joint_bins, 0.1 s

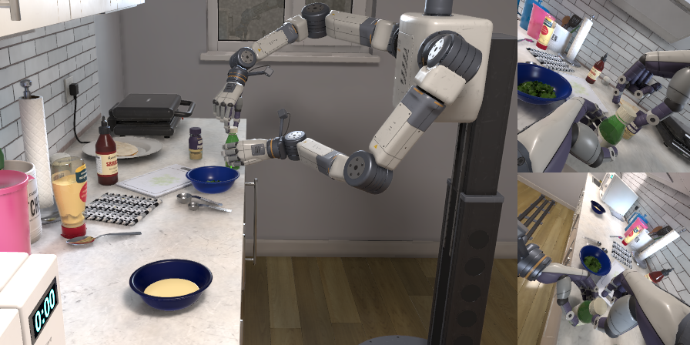R joints 102 44 -121 85 -52 37 137, 606 -180 138, 0 0 -100, 44 90 0, 22, tips 15 21 124, 15 73 126, 6 43 74, -10 40 66, -22 39 60. L joints 30 -2 -64 76 -47 -47 153, 603 -177 69, 56 -77 -30, -82 -57 -6, 42, tips 15 -15 125, 21 -72 126, 4 -72 125, -12 -69 122, -27 -72 109. Torso joints 817. Camera 551 1602 585, -2 -95 -32, -100 1 2

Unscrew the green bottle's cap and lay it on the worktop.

128 128 128 128 128 128 128 58 128 128 128 128 128 128 128 128 128 128 128 128 128 128 128 128 128 128 128 128 128 128 65 130 119 123 127 133 126 129 130 127 128 132 127 128 128 128 128
